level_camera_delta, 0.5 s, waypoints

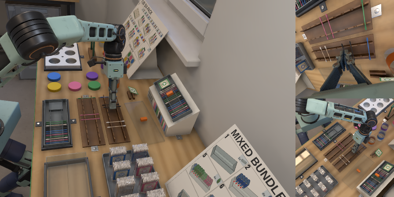R -25 661 749, 10 94 -32, -27 33 90, 0. Camera 701, 11 63 77, 98 -18 0

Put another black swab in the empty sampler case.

R449482477499500500499
